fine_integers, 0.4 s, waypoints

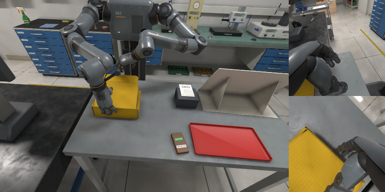R 595 -31 113, -70 -1 -72, 71 16 -69, 96, tips 17 -13 122, 29 106 124, 6 107 125, -18 107 121. L 347 8 171, -47 -7 -88, -15 99 0, 50, tips 17 -13 123, 27 -79 125, 6 -80 125, -16 -81 122. Base. Camera 1075 154 584, -75 -3 -66, -7 100 3
59492,-3058,11318,-16005,-18910,6596,9600,1662,-1298,12156,2903,10569,12360,560,10696,12476,-1797,10677,12092,34698,794,17149,1979,-26360,479,5006,1697,-1322,12330,2651,-7950,12492,560,-8007,12492,-1559,-8059,12156,0,0,0

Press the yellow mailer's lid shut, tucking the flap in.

58810,-2724,10195,-15985,-18946,6598,9600,1673,-1313,12151,2860,10598,12369,560,10715,12473,-1820,10768,12072,34708,777,17123,1981,-26358,477,5069,1734,-1274,12396,2627,-7971,12493,560,-8006,12511,-1584,-8036,12154,1,0,-4
